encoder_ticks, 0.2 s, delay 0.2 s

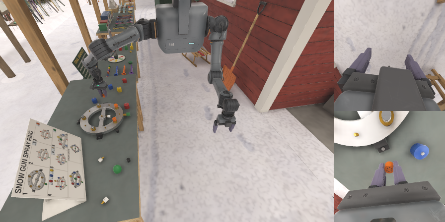R joints 89 38 122 104 59 -8 -43, 103 -630 68, 0 0 -100, -13 -99 0, 23. L joints 20 -1 -5 82 4 -102 2, 542 206 48, 0 0 -100, 0 -100 0, 94. Torso joints 530. Base. Camera 1157 -175 832, -73 4 -69, 8 100 -3
3066,2482,3441,3235,2716,1959,1561,23,2272,2035,1986,2980,2090,892,2070,94,530,0,0,2048

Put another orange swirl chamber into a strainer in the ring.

3122,2410,3406,3166,2709,2044,1691,20,2272,2035,1986,2981,2089,891,2070,94,530,0,0,2048
